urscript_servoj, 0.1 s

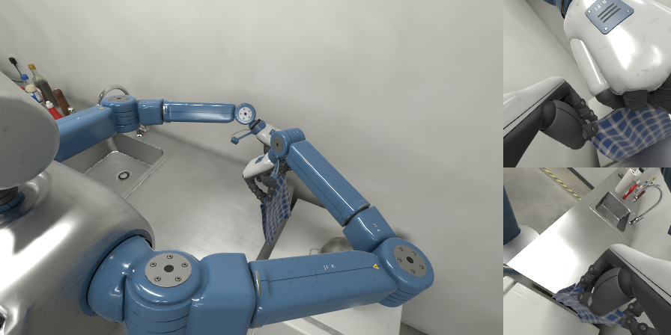R joints 67 53 -72 114 88 -77 -33, 600 -214 328, 1 -28 -96, 0 96 -28, 0, tips 22 47 175, 34 66 177, 11 67 177, -14 61 79, -31 60 72. L joints 74 12 -84 74 110 -43 -45, 748 -235 335, 0 -30 -95, -1 95 -30, 0, tips 25 -47 175, 34 -65 176, 4 -63 175, -14 -61 80, -31 -60 72. Torso joints 636. Camera -10 -437 1149, 63 29 -72, 45 -89 3
servoj([1.1678, 0.9327, -1.2536, 1.9970, 1.5327, -1.3469, -0.5728]) # right
rq_move(255) # right
set_thumb([0.022, 0.047, 0.175]) # right
set_index([0.034, 0.066, 0.177]) # right
set_middle([0.011, 0.067, 0.177]) # right
set_ring([-0.014, 0.061, 0.079]) # right
set_little([-0.031, 0.060, 0.072]) # right
servoj([1.2961, 0.2156, -1.4660, 1.2829, 1.9154, -0.7467, -0.7934]) # left
rq_move(255) # left
set_thumb([0.025, -0.047, 0.175]) # left
set_index([0.034, -0.065, 0.176]) # left
set_middle([0.004, -0.063, 0.175]) # left
set_ring([-0.014, -0.061, 0.080]) # left
set_little([-0.031, -0.060, 0.072]) # left
set_torso([0.636])

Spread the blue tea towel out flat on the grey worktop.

servoj([1.1777, 0.8630, -1.2702, 1.9986, 1.4913, -1.3525, -0.4923]) # right
set_thumb([0.024, 0.077, 0.164]) # right
set_index([0.028, 0.053, 0.171]) # right
set_middle([0.007, 0.054, 0.170]) # right
set_little([-0.030, 0.059, 0.072]) # right
servoj([1.2812, 0.2790, -1.4485, 1.3183, 1.9505, -0.7707, -0.8420]) # left
set_thumb([0.025, -0.075, 0.165]) # left
set_index([0.028, -0.054, 0.171]) # left
set_middle([0.007, -0.054, 0.169]) # left
set_ring([-0.014, -0.062, 0.079]) # left
set_little([-0.030, -0.059, 0.073]) # left
